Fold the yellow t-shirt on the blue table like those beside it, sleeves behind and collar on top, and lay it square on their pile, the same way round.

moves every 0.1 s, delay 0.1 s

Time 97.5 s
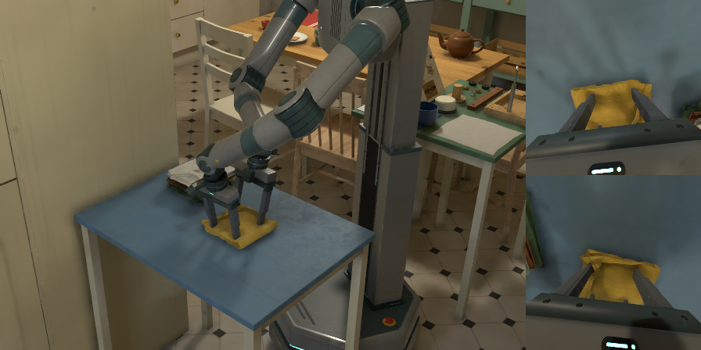C529 R489789702483598491574506433095e489713791 L473790683512599513426500567085e523672639

R500502502499500499500
R500502502498500498500
R499503502498500497500
R499502502498500497505
R498502502
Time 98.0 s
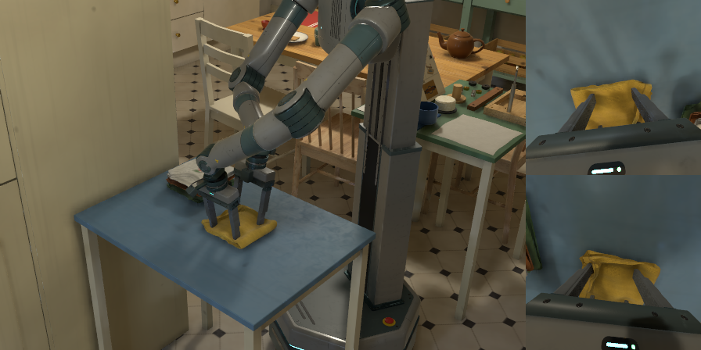C529 R489790702486598489574503433095e489713793 L473790683512599513426500567085e523672639

R498501504499500500513
R497501504
R497501505500500500508
R496501505
R496500505500500500507
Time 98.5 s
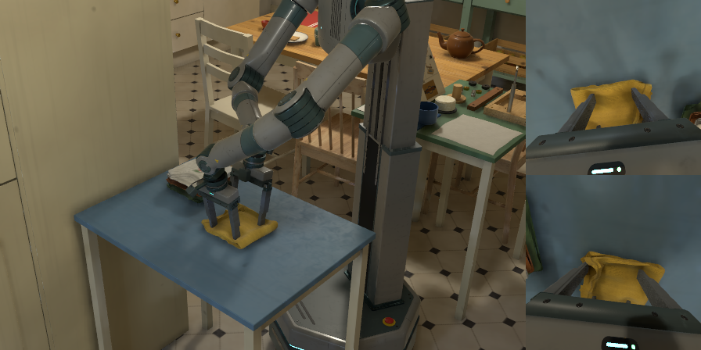C529 R488790703488598488574501433115e488713795 L473790683512599513426500567085e523672639

R496500505
hold
R499500503500500500497
R499500502
hold
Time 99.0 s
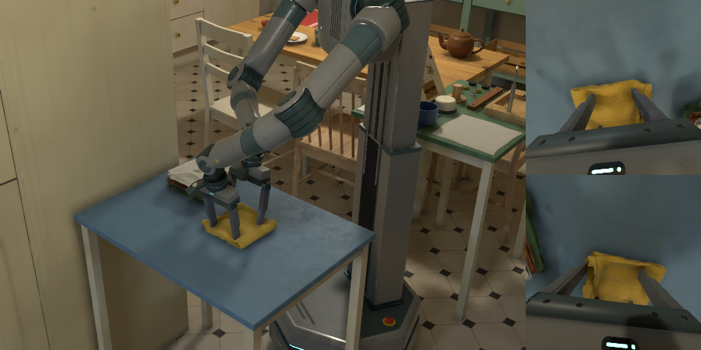C529 R487790704488598487574500433120e487713797 L473790683512599513426500567085e523672639

R500500501501500501500
hold
R500500501
R500500501500500501503
hold
